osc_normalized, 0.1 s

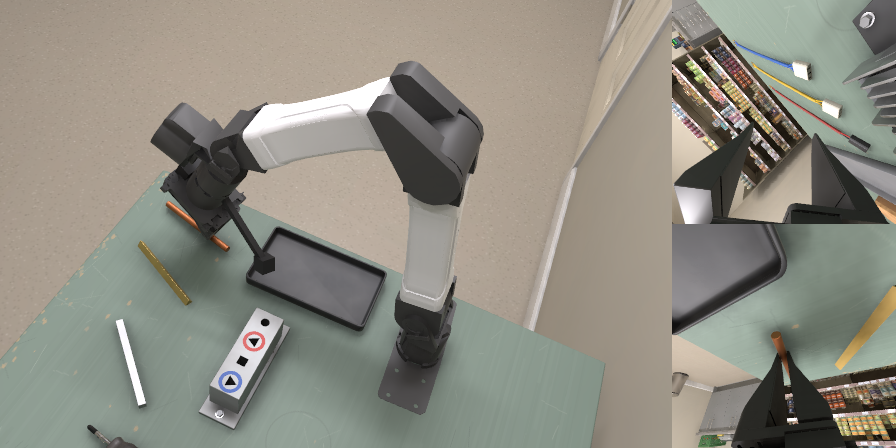R 414 -339 19, 38 -17 -91, 31 95 -5, 9. L 285 322 115, 83 -26 -50, -12 78 -61, 75. Camera 132 216 845, 11 -62 -78, -93 -34 15

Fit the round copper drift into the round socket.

[-0.004, 0.047, 0.127, -0.074, -0.034, 0.106, 1.00, 0.000, 0.000, 0.000, 0.000, 0.000, 0.000, -1.00]
